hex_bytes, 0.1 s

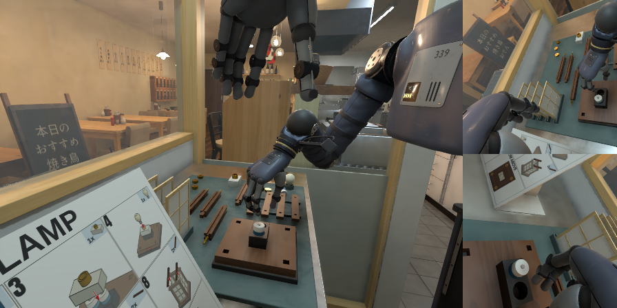R 88 266 541, -3 100 8, -86 2 -51, 36, tips 15 21 124, 24 72 126, 6 72 125, -10 40 66, -21 39 60. L 45 -6 287, 0 100 0, 45 0 -89, 96, tips 15 12 123, 21 -106 124, 4 -106 125, -13 -107 122, -28 -104 102. Base. Camera 380, 1 24 97, 100 -2 0

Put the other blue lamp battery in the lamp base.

74271A84182A77D8899EE800800800800800800800800800800800800800800800800800800800800800000800800800800800800800800800800800800800800800800800800
